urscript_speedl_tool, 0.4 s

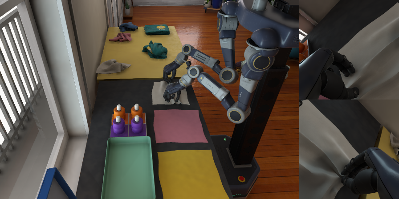R 130 832 1319, -2 100 0, -98 -2 -20, 0, tips 18 42 124, 25 55 126, 6 51 124, -10 43 56, -22 42 51. L 133 833 1116, 0 100 1, 100 0 -10, 29, tips 14 -21 125, 24 -65 126, 6 -65 125, -10 -40 66, -21 -39 59. Base. Camera 848, 0 60 80, 100 0 0

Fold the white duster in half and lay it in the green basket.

speedl(in_tool([0.000, 0.001, 0.000, 0.00, 0.00, 0.00]), a=5) # right
rq_move(255) # right
set_thumb([0.000, 0.000, 0.000]) # right
set_index([0.000, 0.000, 0.000]) # right
set_middle([0.000, 0.000, 0.000]) # right
set_ring([0.000, 0.000, 0.000]) # right
set_little([0.000, 0.000, 0.000]) # right
speedl(in_tool([0.001, -0.019, 0.001, -0.01, 0.00, 0.00]), a=5) # left
rq_move(224) # left
set_thumb([0.001, 0.010, -0.002]) # left
set_index([0.000, 0.016, 0.000]) # left
set_middle([0.000, 0.018, 0.000]) # left
set_ring([0.000, 0.000, 0.000]) # left
set_little([0.000, 0.000, 0.000]) # left
set_base([0.000, 0.000, 0.000])
